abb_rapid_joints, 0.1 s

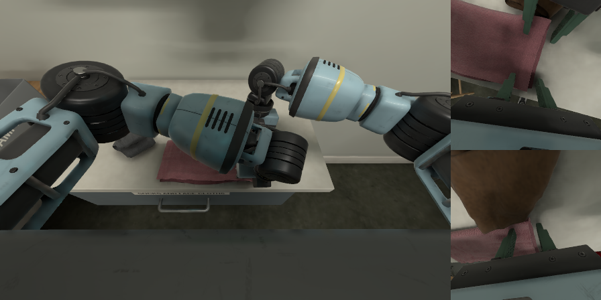R joints 106 23 -85 86 -87 89 -117, 499 -74 804, -24 11 -96, -3 -99 -11, 42. L joints 116 -4 -102 103 68 -91 111, 401 -71 806, 31 12 -94, 5 -99 -11, 42. Torso joints 364. Base. Head 0 58. Camera 198 0 1251, 53 0 -85, 0 -100 0
T_ROB_R: MoveAbsJ [106.3,23.0,-85.5,85.6,-87.2,89.0,-117.1], vmax, fine, tool0;
T_ROB_R: g_MoveTo 42.1;
T_ROB_L: MoveAbsJ [115.8,-3.9,-102.4,102.7,68.2,-91.5,110.7], vmax, fine, tool0;
T_ROB_L: g_MoveTo 42.5;
Set_torso [364.3];
Set_base [0.0,0.0,0.0];
Set_head [-0.1,58.0];

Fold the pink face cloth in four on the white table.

T_ROB_R: MoveAbsJ [106.0,22.9,-85.7,85.7,-87.5,88.7,-117.0], vmax, fine, tool0;
T_ROB_L: MoveAbsJ [115.5,-3.7,-102.8,102.6,67.8,-91.2,110.6], vmax, fine, tool0;
Set_base [0.0,0.2,0.0];
